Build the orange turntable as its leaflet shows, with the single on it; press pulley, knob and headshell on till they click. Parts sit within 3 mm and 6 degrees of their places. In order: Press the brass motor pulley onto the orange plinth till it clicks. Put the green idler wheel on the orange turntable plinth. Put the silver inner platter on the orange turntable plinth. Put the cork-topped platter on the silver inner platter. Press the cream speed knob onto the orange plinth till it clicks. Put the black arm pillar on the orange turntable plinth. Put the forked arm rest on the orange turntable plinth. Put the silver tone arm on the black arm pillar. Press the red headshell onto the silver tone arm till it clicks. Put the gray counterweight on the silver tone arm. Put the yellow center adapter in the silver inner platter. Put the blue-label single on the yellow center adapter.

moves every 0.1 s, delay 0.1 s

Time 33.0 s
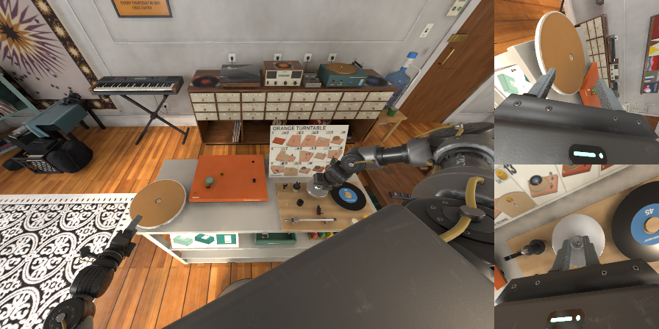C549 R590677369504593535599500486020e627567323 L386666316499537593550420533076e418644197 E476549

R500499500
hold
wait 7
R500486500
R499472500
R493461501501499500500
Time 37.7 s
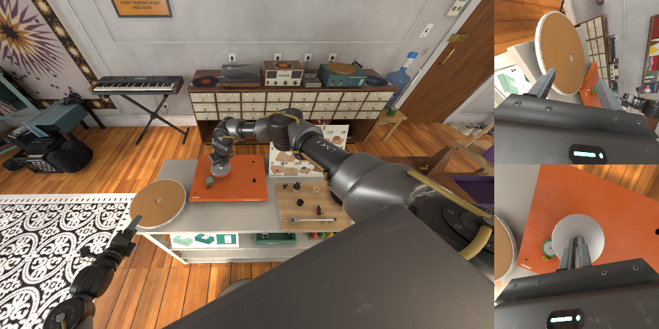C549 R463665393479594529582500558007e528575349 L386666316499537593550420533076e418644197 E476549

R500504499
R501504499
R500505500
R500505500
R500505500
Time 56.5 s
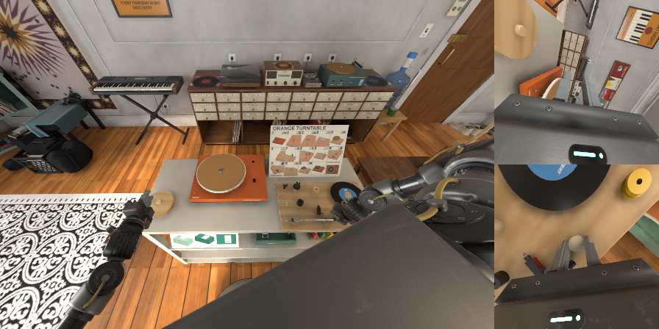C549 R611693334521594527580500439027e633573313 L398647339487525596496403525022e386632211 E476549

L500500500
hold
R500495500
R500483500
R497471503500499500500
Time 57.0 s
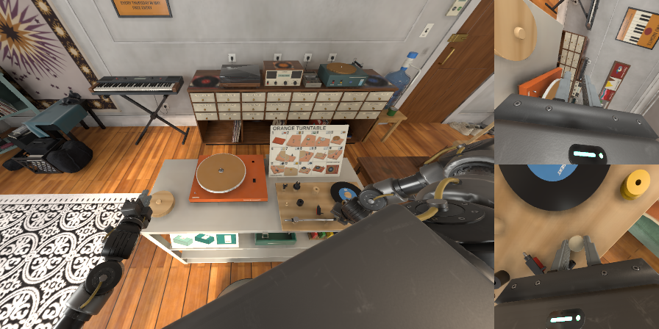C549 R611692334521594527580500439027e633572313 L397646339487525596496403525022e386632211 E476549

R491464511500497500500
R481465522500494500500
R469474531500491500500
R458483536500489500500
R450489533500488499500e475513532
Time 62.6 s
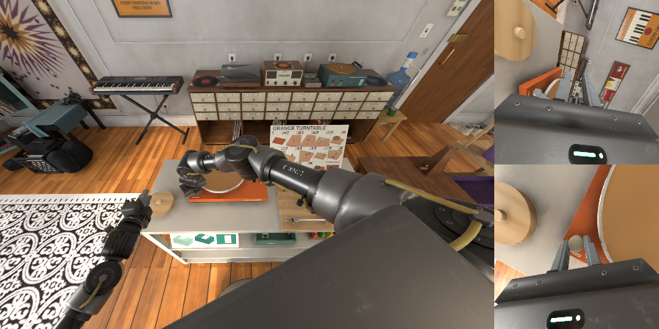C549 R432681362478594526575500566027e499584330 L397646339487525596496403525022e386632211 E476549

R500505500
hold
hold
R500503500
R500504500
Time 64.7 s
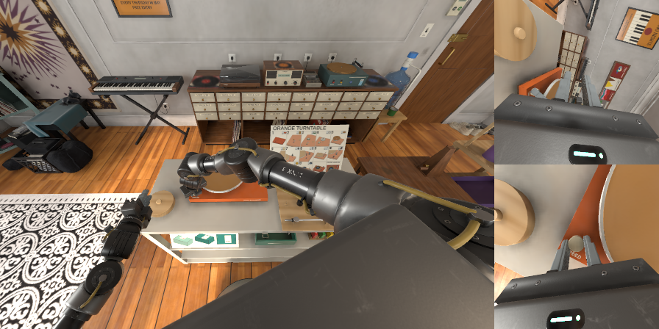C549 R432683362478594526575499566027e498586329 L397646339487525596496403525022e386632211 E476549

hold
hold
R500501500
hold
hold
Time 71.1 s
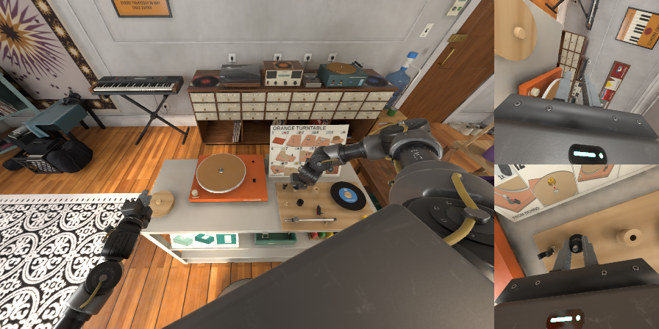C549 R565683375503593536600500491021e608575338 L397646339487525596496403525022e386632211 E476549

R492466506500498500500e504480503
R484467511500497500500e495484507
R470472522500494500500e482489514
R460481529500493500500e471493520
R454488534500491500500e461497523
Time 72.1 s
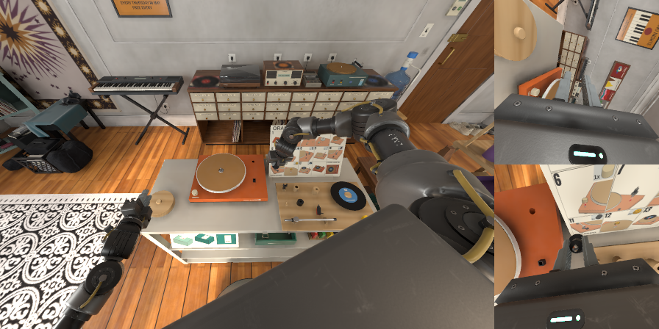C549 R535665397496593535599500512021e588567350 L397646339487525596496403525022e386632211 E476549

R453499535500491500500
R453501534500491500500
R456505532500492500500
R461509528501493500500
R475514518501495500500
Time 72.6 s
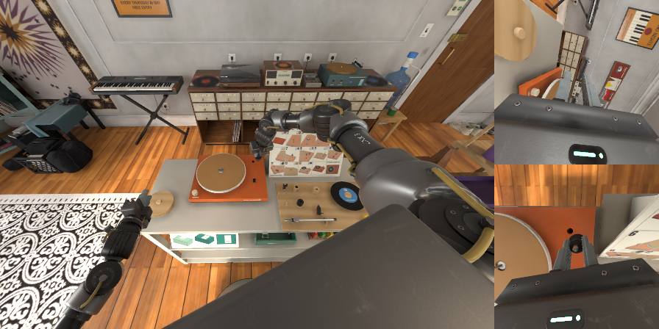C549 R512666414491594534596500526021e562570355 L397646339487525596496403525022e386632211 E476549

R490516508
R500514501
R502507500
hold
hold
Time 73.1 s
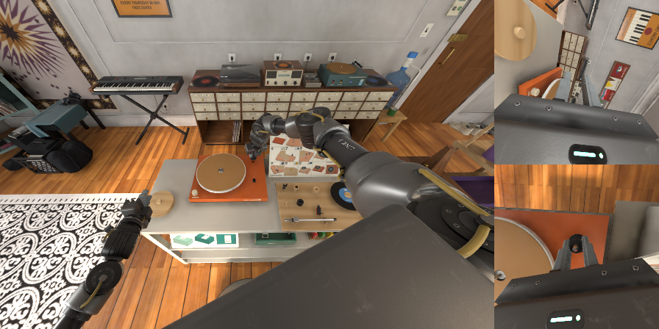C549 R507672417489593534596500530021e550576353 L397646339487525596496403525022e386632211 E476549

hold
R500501500
R500503501
R500504502
R500505501
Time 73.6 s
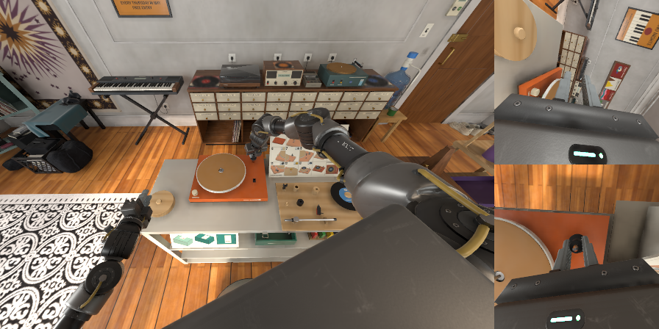C549 R507673418489593534596500529021e550577353 L397646339487525596496403525022e386632211 E476549

R499505500
R499505500
R500505500
R500505500
R500506500
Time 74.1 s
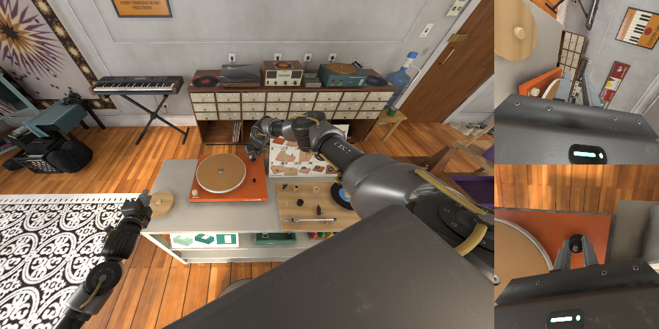C549 R507676418490593534596500530021e548579352 L397646339487525596496403525022e386632211 E476549

R500505500
R500506499
R500505500
R500505500
R500505500
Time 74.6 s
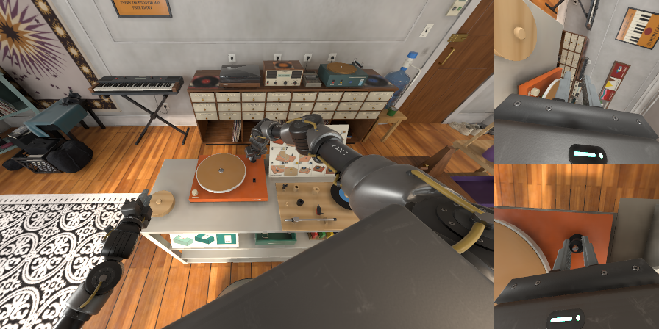C549 R507679418489593534596500529021e546581352 L397646339487525596496403525022e386632211 E476549

R500505500
R500506500
hold
R500502500
hold
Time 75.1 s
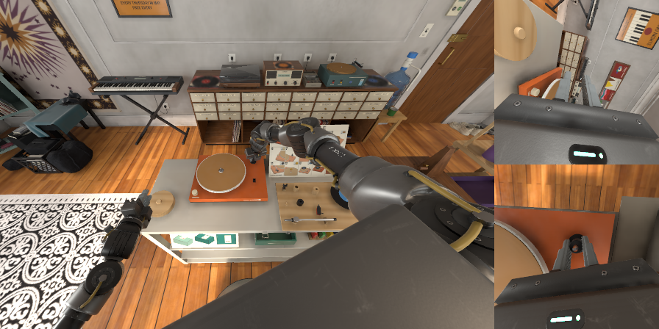C549 R507681418490593534596500529021e544583351 L397646339487525596496403525022e386632211 E476549

hold
R500501500500500500513
hold
hold
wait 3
R501489496
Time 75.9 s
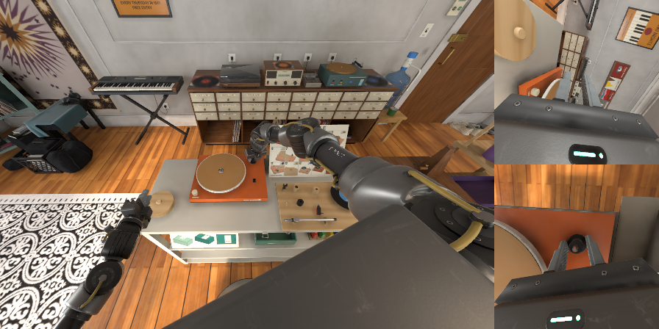C549 R507681418489593534596500529034e544583350 L397646339487525596496403525022e386632211 E476549

R504478490
R512469481500502500500e543469511
R521470471500504500500
R530476464499505500500
R534484460499506500504
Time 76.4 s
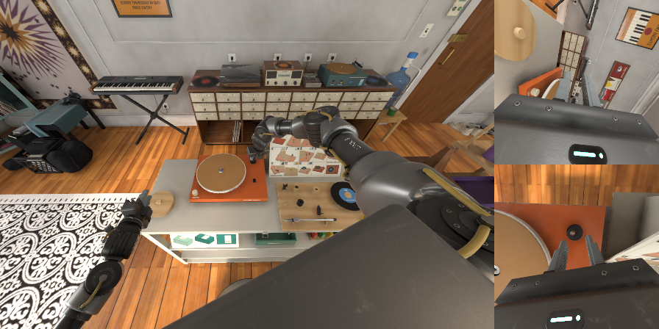C549 R511672411490593535596500527034e559574354 L397646339487525596496403525022e386632211 E476549

R536491459499507500500
R536494458499508500500
R537496458499508500500
R537498457499507500500e539494489
R538500457499507500500
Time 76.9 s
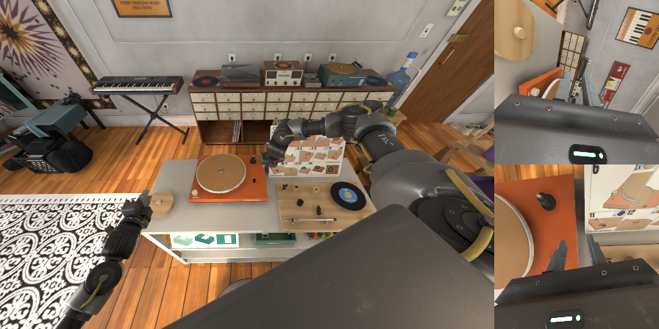C549 R528666392494593535599500516038e583569351 L397646339487525596496403525022e386632211 E476549

R538502457498508499500
R536505459499508499500
R533508463499507500500
R524514475499505500500
R513516490
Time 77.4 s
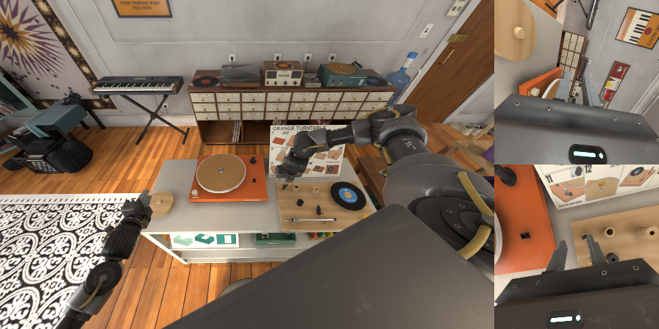C549 R546667372499594535600500503038e600569344 L397646339487525596496403525022e386632211 E476549

R504512499
hold
hold
hold
hold
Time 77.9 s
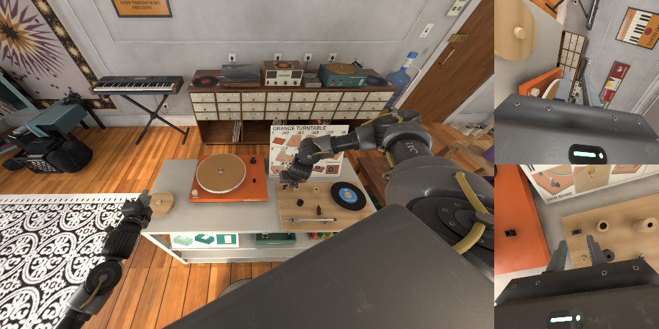C549 R549672369500594534600500501038e602571342 L397646339487525596496403525022e386632211 E476549

hold
R500509504500499500500
R500517507
R500526510500498500500
R500527511e490512502
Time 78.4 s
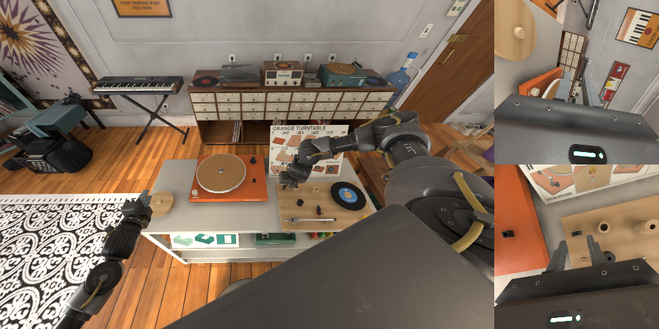C549 R549675370499594534600500502038e601573343 L397646339487525596496403525022e386632211 E476549

R500524509
R500516506
R500508502
hold
hold
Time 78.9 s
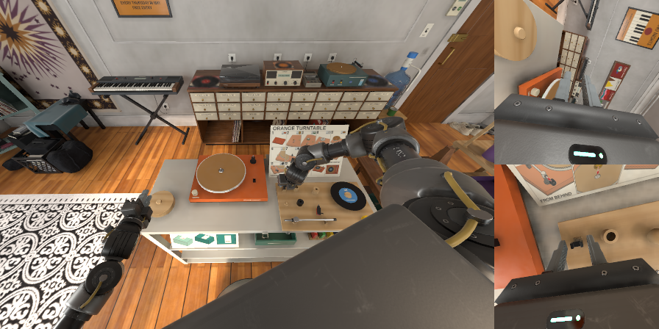C549 R549685374499594534600500503038e598577343 L397646339487525596496403525022e386632211 E476549

R500500500500500500462
hold
hold
hold
hold
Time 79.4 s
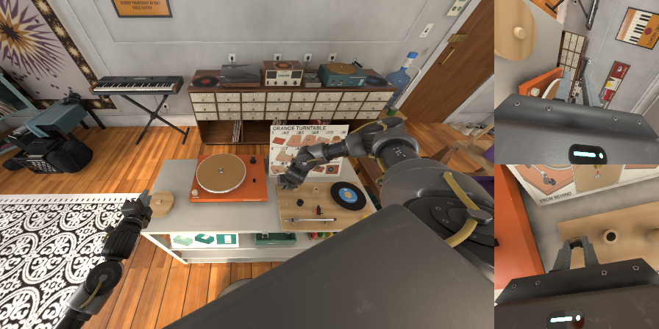C549 R549685374499594534600500503021e598578343 L397646339487525596496403525022e386632211 E476549

hold
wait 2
R500487500
R497474500
R484466503
R468468506
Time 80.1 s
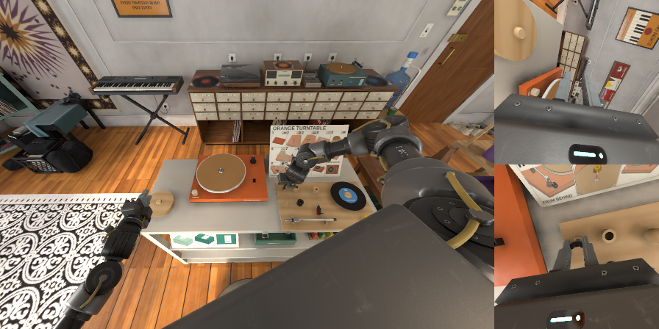C549 R548678374498594534600500503021e599574344 L397646339487525596496403525022e386632211 E476549

R454472509
R447476510500501499500
R443480510e446493520
R443485510500501500500e444493517
R445490510500501500500e445498512
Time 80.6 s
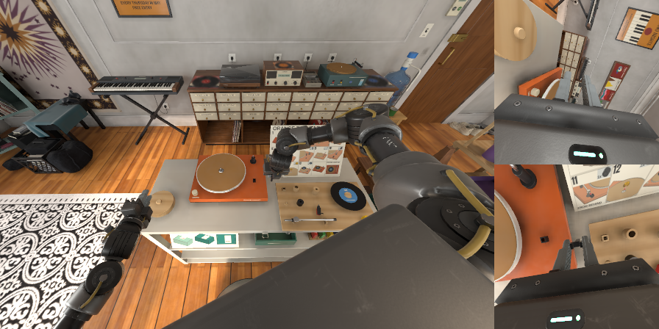C549 R528667378499594534600500503021e582571351 L397646339487525596496403525022e386632211 E476549

R451497508e450502507
R467507505
R485514503
R498513501
R501507500
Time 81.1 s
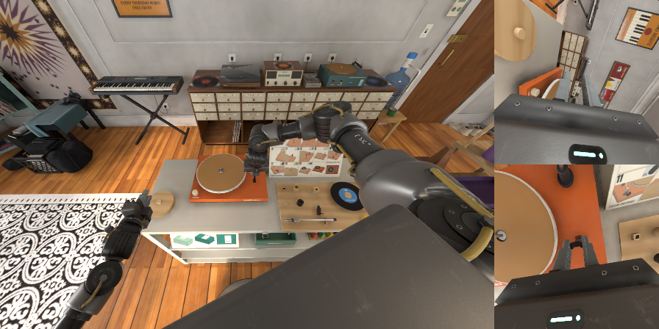C549 R508667381500594534600500502021e562572354 L397647339487525596496403525022e387632211 E476549

hold
hold
hold
R500501500
R501503500
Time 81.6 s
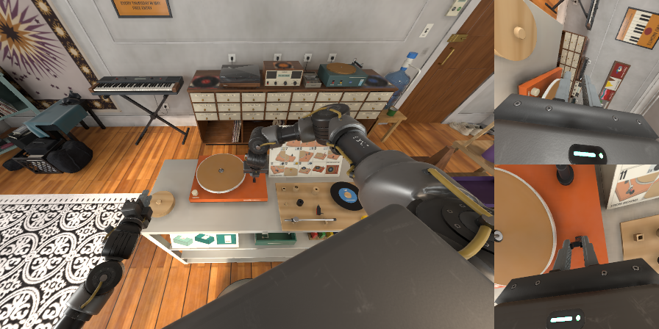C549 R508669381499594534600500502021e562573354 L397647339487525596496403525022e386632211 E476549

R502505500
R501506500
R500506500
R500506500
R500506500
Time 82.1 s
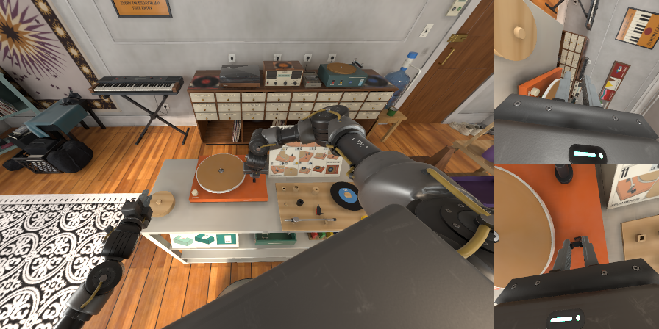C549 R508672382499594534600500502021e562575354 L397647339487525596496403525022e386632211 E476549

R500506500
R500506500
R500506500
R500505499
hold
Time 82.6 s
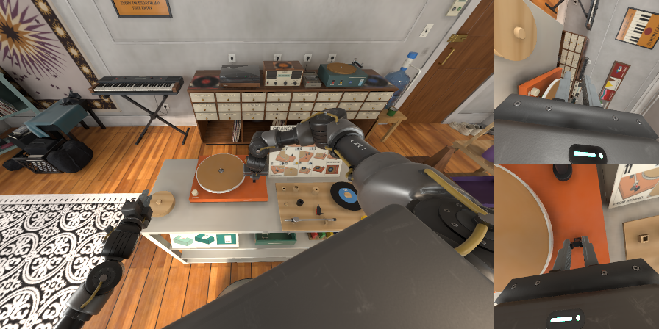C549 R508675382499594534600500502021e561577353 L397647339487525596496403525022e386632211 E476549

hold
R500501500499500500513
hold
R500501500
hold
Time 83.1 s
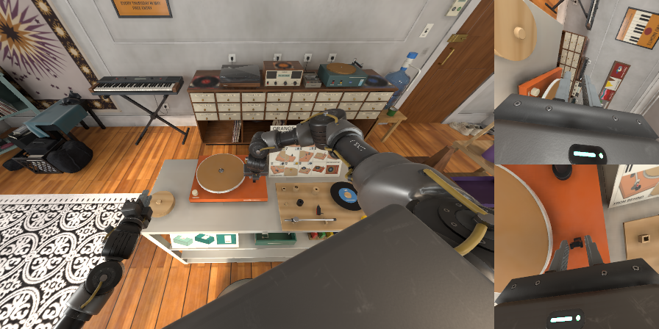C549 R508675382500594534600500502034e561577353 L397647339487525596496403525022e386632211 E476549

hold
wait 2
R501488495
R504477489500497500500
R511476483501491500500
R519485478500484500500
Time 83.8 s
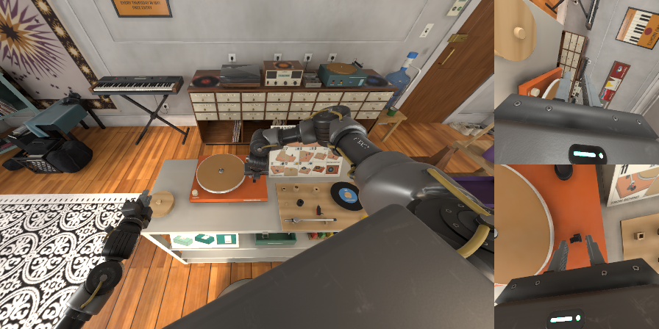C549 R509670379498594534600500504034e563575353 L397647339487525596496403525022e386632211 E476549

R523492477500481500500
R524495478499480500508
R524499478499480500500
R523500477500479500500
R523500477500480500500
